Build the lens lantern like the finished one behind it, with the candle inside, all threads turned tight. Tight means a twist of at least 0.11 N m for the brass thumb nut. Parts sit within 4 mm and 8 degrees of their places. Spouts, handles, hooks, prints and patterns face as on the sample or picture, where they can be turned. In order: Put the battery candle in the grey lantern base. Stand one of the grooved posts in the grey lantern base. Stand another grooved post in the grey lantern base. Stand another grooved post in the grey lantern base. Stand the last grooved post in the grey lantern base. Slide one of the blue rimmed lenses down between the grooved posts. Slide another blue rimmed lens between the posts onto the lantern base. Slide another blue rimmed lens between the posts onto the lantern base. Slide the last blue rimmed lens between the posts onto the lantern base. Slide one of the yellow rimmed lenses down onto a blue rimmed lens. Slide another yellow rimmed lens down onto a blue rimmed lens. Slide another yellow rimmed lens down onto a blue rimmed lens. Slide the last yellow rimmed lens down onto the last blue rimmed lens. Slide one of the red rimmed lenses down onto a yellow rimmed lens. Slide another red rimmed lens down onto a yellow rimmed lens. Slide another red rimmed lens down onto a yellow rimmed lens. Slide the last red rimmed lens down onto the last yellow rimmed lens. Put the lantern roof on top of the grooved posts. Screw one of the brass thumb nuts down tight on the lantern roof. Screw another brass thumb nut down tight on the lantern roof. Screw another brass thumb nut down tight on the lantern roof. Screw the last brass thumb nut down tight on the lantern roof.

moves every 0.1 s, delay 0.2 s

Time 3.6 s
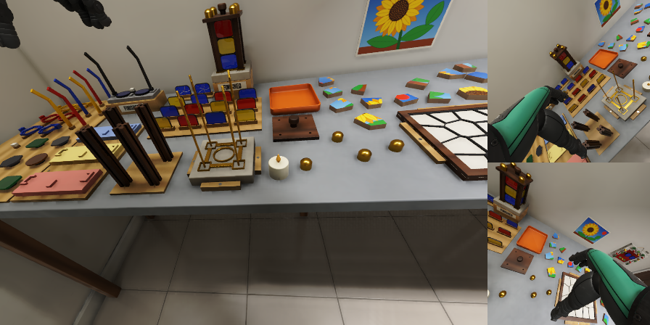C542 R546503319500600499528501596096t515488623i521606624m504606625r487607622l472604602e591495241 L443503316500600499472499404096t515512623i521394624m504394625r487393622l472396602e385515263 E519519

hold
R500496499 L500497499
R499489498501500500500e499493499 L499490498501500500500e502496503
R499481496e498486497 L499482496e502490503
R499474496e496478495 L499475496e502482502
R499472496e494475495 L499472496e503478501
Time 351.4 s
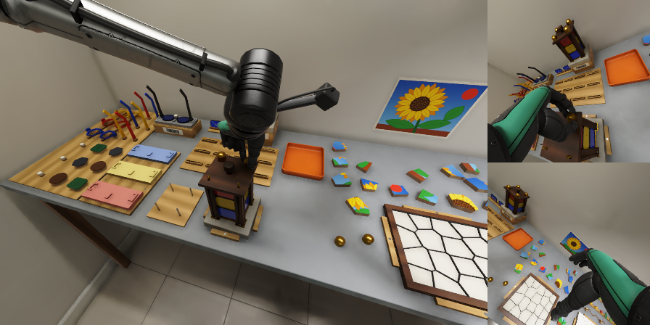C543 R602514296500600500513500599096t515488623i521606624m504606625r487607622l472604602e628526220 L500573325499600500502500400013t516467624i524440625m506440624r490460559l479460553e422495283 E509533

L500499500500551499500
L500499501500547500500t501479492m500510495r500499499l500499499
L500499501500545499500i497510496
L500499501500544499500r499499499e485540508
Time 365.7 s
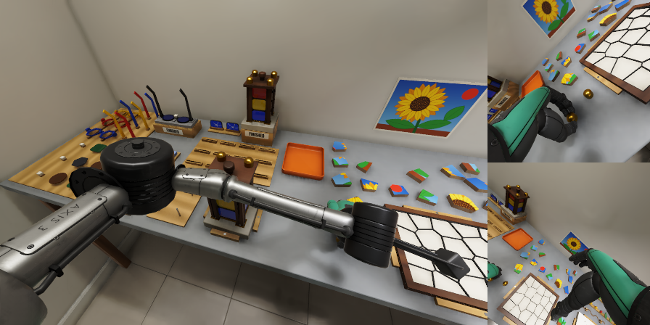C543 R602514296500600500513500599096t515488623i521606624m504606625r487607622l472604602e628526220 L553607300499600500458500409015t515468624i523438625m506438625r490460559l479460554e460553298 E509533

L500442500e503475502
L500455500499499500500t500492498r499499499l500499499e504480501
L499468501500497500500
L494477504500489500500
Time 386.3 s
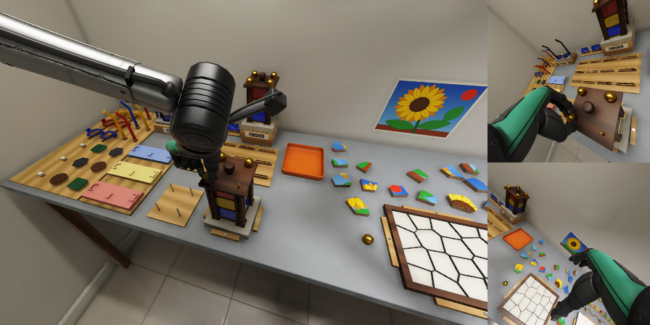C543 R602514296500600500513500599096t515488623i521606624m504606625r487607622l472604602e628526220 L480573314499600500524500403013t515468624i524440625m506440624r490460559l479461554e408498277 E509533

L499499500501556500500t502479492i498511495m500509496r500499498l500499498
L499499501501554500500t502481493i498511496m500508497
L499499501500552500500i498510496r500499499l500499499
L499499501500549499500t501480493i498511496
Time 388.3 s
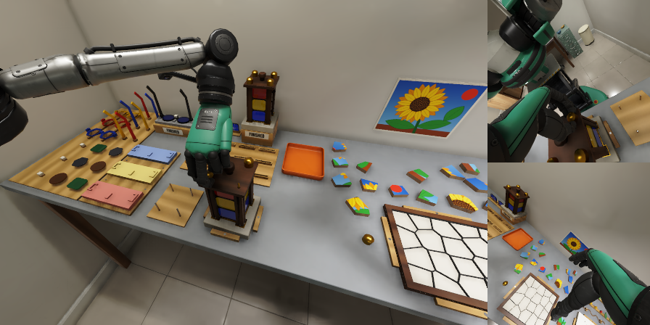C543 R602514296500600500513500599096t515488623i521606624m504606625r487607622l472604602e628526220 L480572314501600499534501594012t513467624i526440625m506439624r490457555l478458551e422522295 E509533

L500499499e506491500
Lt502482494i496511496e502495499
Lt502487496i497509497m500505498
hold
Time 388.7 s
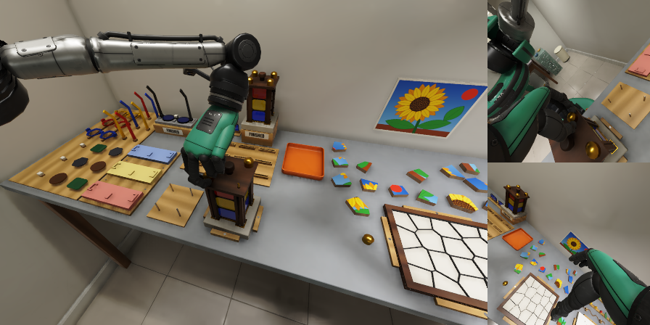C543 R602514296500600500513500599096t515488623i521606624m504606625r487607622l472604602e628526220 L480572314500600499552501585013t514467624i525440625m506440624r490457555l478458551e425517295 E509533

L500499499500500500500
Lt502489497i498507498m500504499
L500496499t501496499i499503499m500501499
L500492499500499500500t500501500i500499500m500499500
L500490500500489500500i500499500
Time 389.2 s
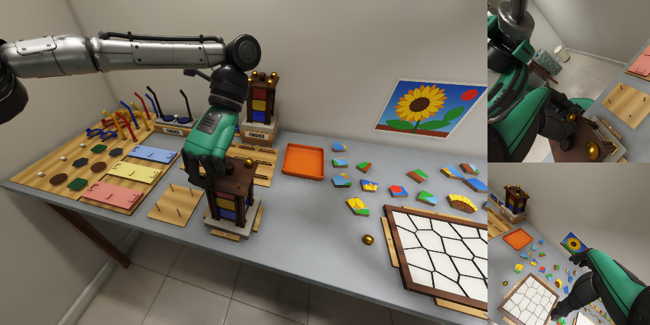C543 R602514296500600500513500599096t515488623i521606624m504606625r487607622l472604602e628526220 L480572314500600499552501585015t514469624i525439626m506439625r490457555l478458551e425516295 E509533

L500490500500475500500t500501500i500498500m500498500
L500494501500460500500t500503500i500496500m500497500r500501501l500500501e483498493
L499497501500449500500t501504500i499495499m500496500r500502504l500501504e473498489
L499499501500443500500i499497500m500497501l501503504
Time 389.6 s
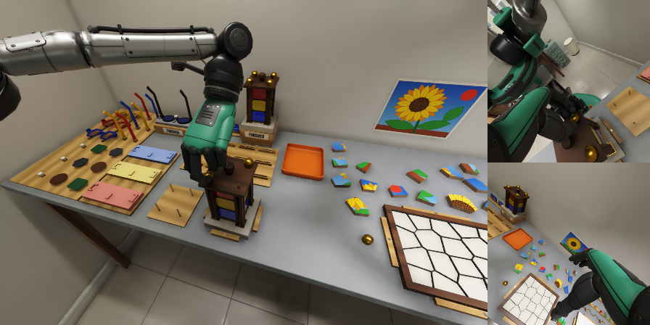C543 R602514296500600500513500599096t515488623i521606624m504606625r487607622l472604602e628526220 L480569314500600499524501597018t514470624i525437626m506437624r490457556l478458551e422516294 E509533

L499499500500441500500m500498501r500502506l500501504e459502480
L499500500500441499500r500501504l500500502
L499499500500441499500m500499500l500500502e454500468
L499500500500441499500r500500502
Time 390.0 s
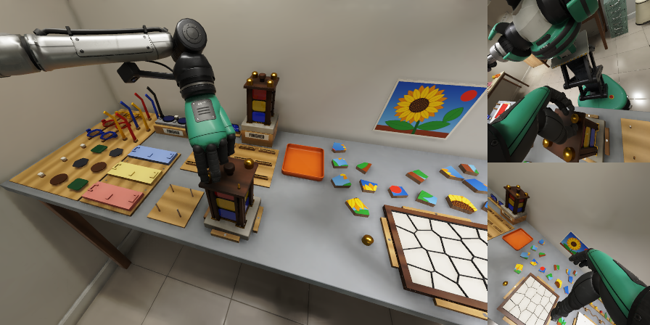C543 R602514296500600500513500599096t515488623i521606624m504606625r487607622l472604602e628526220 L480569314499600499447500585024t515473624i524433626m506434625r490460562l478460556e407517286 E509533

L499500499501441500500r500500502l501500502e460499462
L499499499501441500500r500500502
L499499499501442499500r500500502l501500502
L500500499501446498500e479497469
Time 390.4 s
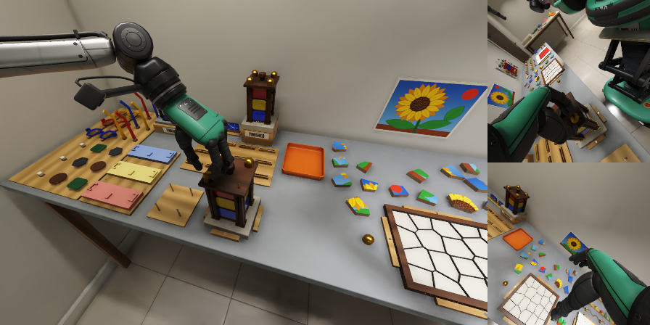C543 R602514296500600500513500599096t515488623i521606624m504606625r487607622l472604602e628526220 L480569314498600499402499519025t515473624i524433626m506433625r490460564l479460558e391516271 E509533

L501500499500451499500
L501499499500455500500e492499487
L501500499500455500500l500500501e496507497
L500500499500454500500e501508506
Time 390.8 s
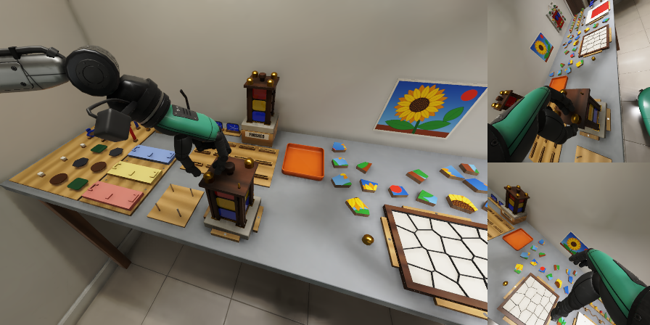C543 R602514296500600500513500599096t515488623i521606624m504606625r487607622l472604602e628526220 L479569314499600499418499443025t515473624i524433626m506433625r490460566l479461559e385515262 E509533

L500499500500451500500e509500515
L500499500500447500500
L501500500500444500500
L501500500501442501500
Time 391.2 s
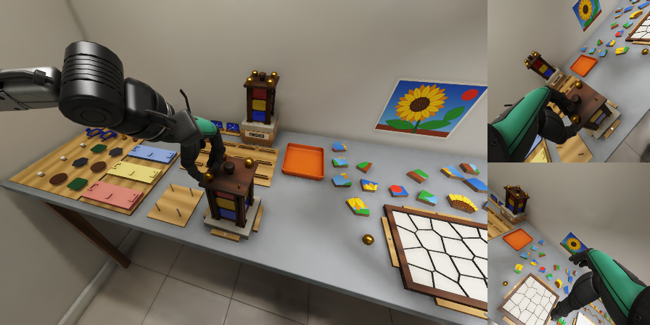C543 R602514296500600500513500599096t515488623i521606624m504606625r487607622l472604602e628526220 L479569314500600499465499406025t515473624i524433626m506433625r490460566l479461560e388515267 E509533

L501500500500441501500e555466533
L501500500500441501500e560466528
L501499500500441501500e559473523
L500500499499441501500e555484520
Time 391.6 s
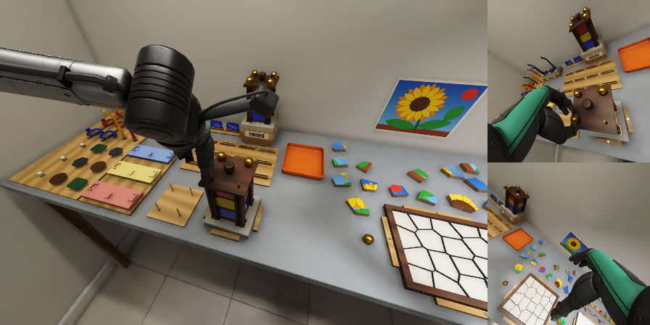C543 R602514296500600500513500599096t515488623i521606624m504606625r487607622l472604602e628526220 L480569314501600500543500410025t515473624i524433626m506433625r490460566l479461560e407502279 E509533

L500501499499440501500e551483512
L500500499499441501500e549479503
L501501499499447501500e539484500
L500503499499457500500e528490499
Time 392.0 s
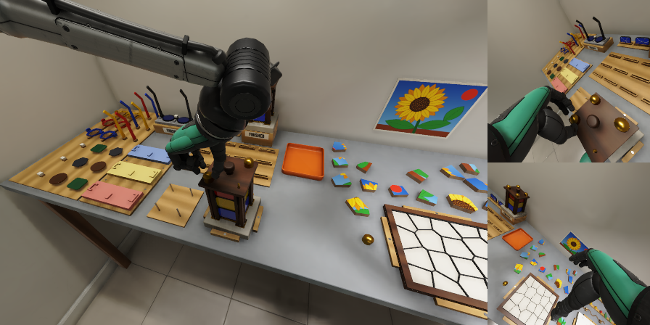C543 R602514296500600500513500599096t515488623i521606624m504606625r487607622l472604602e628526220 L480569314499600500598501479025t515473624i524433626m506433625r490460566l479461560e428495284 E509533

L499505500500473500500e518494499
L499506501500488500500e509497499
L500505500
hold
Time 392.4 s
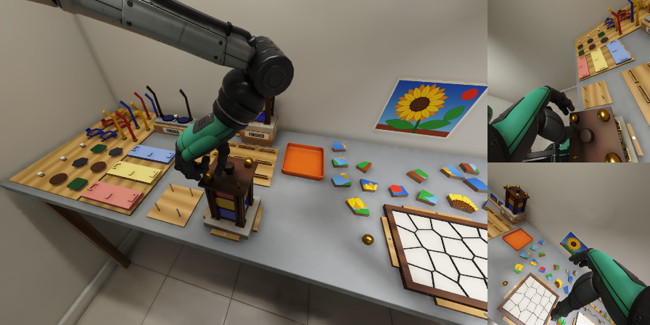C543 R602514296500600500513500599096t515488623i521606624m504606625r487607622l472604602e628526220 L480571314499600500599501512025t515473624i524433626m506433625r490460566l479461560e436491284 E509533

L500500500
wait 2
L500501500t500498501i500504500m500503500
L500503500t500497501i500506500m500505500
Lt500496500i500506500m500505500
